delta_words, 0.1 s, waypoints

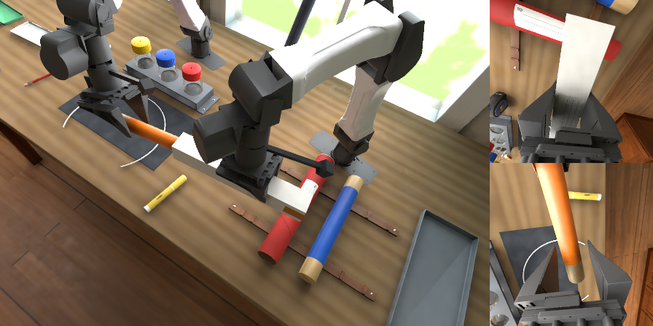R -201 516 426, 15 94 -30, -46 -21 -86, 55. L 88 519 278, 5 100 -3, -45 -1 -89, 44. Camera 646, 7 83 55, 100 -8 0

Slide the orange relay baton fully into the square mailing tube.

R left 14 down 3 away 6 tipnear 1 tipright 2 close 5 L left 1 tipaway 0 close 4
